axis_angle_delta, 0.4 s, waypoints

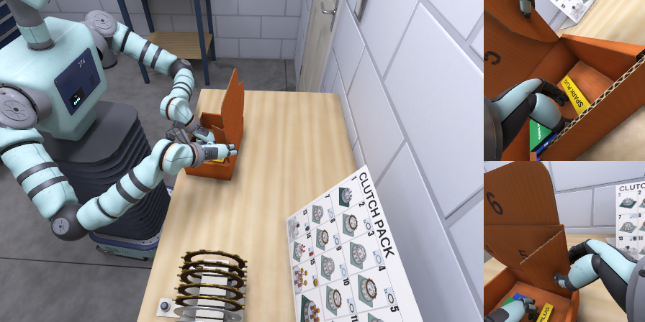R 579 -101 144, 1 79 -62, 100 -1 0, 19, tips 12 28 102, 18 58 104, 4 61 104. L 502 -27 15, 0 0 -100, -100 1 0, 39, tips 12 -14 105, 18 -65 106, 3 -65 105. Base. Camera 737 -638 745, -12 63 -77, 98 17 -1

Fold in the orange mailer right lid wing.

right position: 1.1 1.3 0.3; rotation: 0.34 0.88 0.34 0.2; gripper: 0.0; thumb: 0.3 1.3 -0.3; index: -0.1 -1.3 -0.3; middle: 0.0 -0.9 -0.1
left position: -0.1 0.1 -1.2; rotation: 0.44 0.90 0.03 0.4; gripper: 4.1; thumb: 0.2 0.1 0.1; index: 0.0 -0.2 0.0; middle: 0.0 -0.3 0.1
base: 0.0 0.0 0.0
